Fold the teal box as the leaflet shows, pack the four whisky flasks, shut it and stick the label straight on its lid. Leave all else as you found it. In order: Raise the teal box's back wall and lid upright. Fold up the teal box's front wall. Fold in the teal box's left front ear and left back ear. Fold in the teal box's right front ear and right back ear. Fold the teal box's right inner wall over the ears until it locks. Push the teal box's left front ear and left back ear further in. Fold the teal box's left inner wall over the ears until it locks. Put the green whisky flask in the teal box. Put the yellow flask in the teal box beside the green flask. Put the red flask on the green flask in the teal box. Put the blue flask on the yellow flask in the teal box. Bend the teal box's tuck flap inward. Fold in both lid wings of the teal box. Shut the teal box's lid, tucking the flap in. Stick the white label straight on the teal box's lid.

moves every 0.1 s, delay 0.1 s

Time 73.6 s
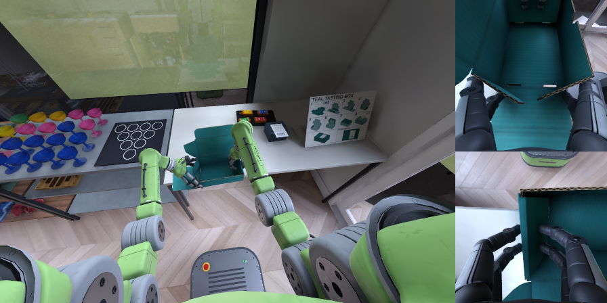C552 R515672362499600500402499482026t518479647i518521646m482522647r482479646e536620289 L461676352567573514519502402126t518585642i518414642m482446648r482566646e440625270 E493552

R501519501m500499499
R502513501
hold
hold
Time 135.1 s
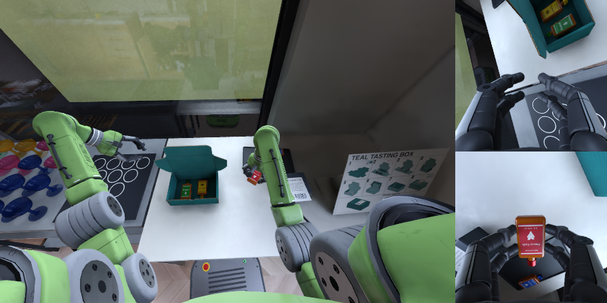C552 R530654333500600501416499554042t519471646i518529646m482529646r482471646e546611259 L404629350545585528471543415021t519519647i518481647m482481647r482519646e421594273 E493552

R445500487498481501500
R441500495499483501500
R440500498500485501500
R439500498500487501500
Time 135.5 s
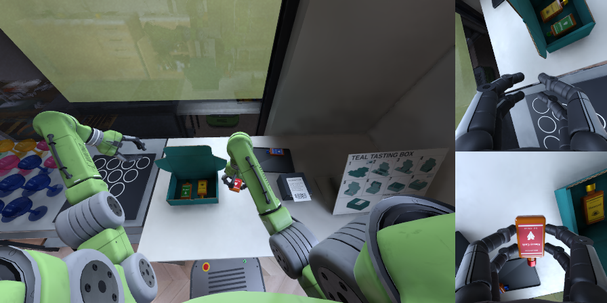C552 R507654326501600500404501528042t519471646i518529646m482529646r482471646e541611260 L404629350545585528471543415021t519519647i518481647m482481647r482519646e421594273 E493552

R439499498500489501500
R439499498500491501500
R440500498500491501500
R441501499500491502500
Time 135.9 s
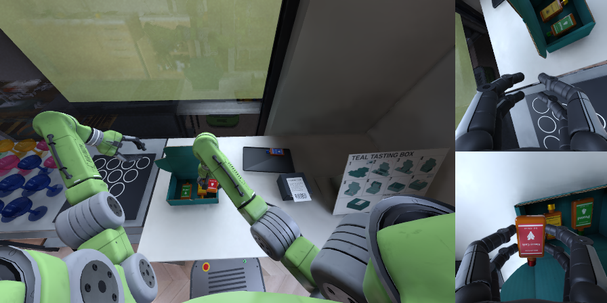C552 R480655326501600500401501511042t519471646i518529646m482529646r482471646e529609269 L404629349545585528471543415021t519519647i518481647m482481647r482519646e422594272 E493552

R444503499501492502500
R450508498501493501500
R464520498500495501500
R479530499500497502500
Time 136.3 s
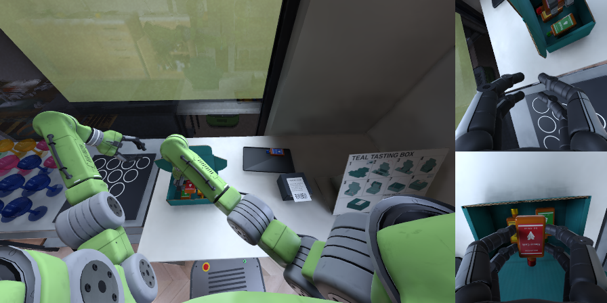C552 R456657326501600500400501499042t519471646i518529646m482529646r482471646e514606276 L404629349545585528471543415021t519519647i518481647m482481647r482519646e422594272 E493552

R491532499501498502500
R498526499
R501515499
Re498520502
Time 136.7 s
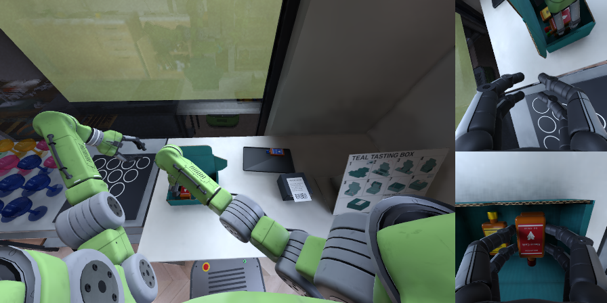C552 R450670325500600500400500496042t519471646i518529646m482529646r482471646e511611277 L404629349545585528471543415021t519519647i518481647m482481647r482519646e422594272 E493552

hold
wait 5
Rt500510497i500485496m500485496r500515496
Rt500500501i500499500m500499500r500501500
R501498499t500499500i500501500m500501500r500499500
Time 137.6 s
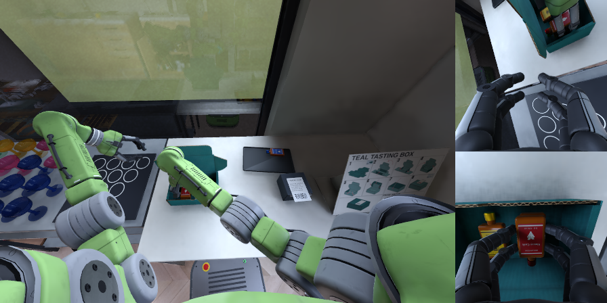C552 R450671326500600500400500496043t519470646i518529646m482529646r482470646e511612277 L404629349545585528471543415021t519519647i518481647m482481647r482519646e422594272 E493552

Rt500499500i500501500m500501500r500499500
Rt500499499i500502500m500502500r500499500
Rt500498500i500502500m500502500r500498500
Rt500494500i500507500m500507500r500494500
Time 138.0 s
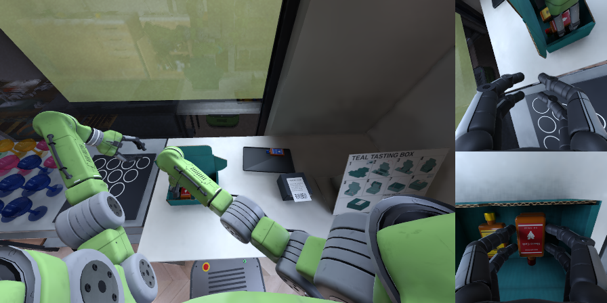C552 R450671325500600500400500496048t519468646i518532646m482532646r482468646e511612277 L404629349545585528471543415021t519519647i518481647m482481647r482519646e422594272 E493552

Ri500506500m500506500
hold
hold
R502497499
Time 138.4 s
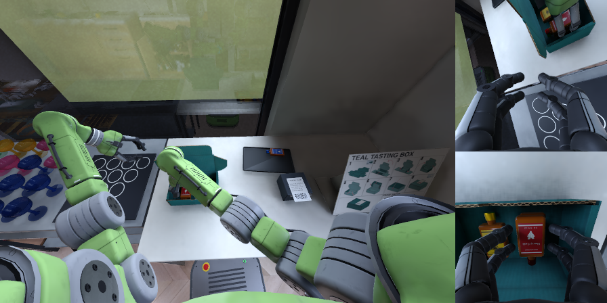C552 R450671326500600500400500496059t519462646i518537646m482537646r482463646e511612277 L404629349545585528471543415021t519519647i518481647m482481647r482519646e422594272 E493552

R502491499
R505481499500501500500
R512471499500502500500
R527469500500504500500
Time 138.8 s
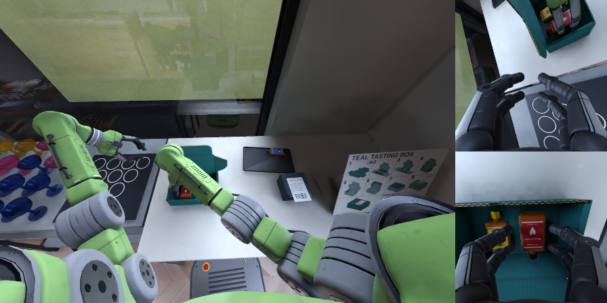C552 R452665325500600500400500497059t519462646i518538646m482538646r482463646e512610277 L404629349545585528471543415021t519519647i518481647m482481647r482519646e422594272 E493552

R546476500500508500500
R560485499500510499500
R566490500499511499500e537504483
R568493500499512499500
